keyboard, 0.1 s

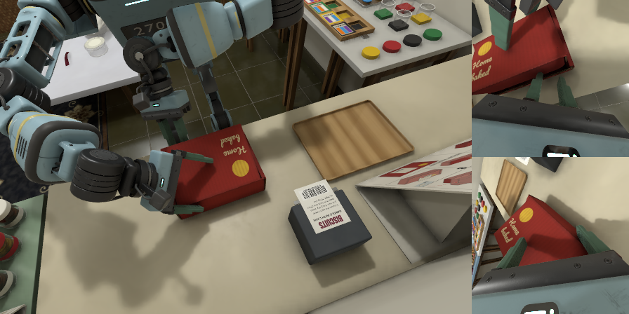R -113 483 240, 68 70 23, -23 50 -83, 99. L -179 477 354, 16 87 -47, -94 29 20, 30. Base. Camera 568, -6 84 54, 100 8 0

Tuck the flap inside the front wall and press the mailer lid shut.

R> a1 f2 k1 q1 x1 L> f1 s1 i1
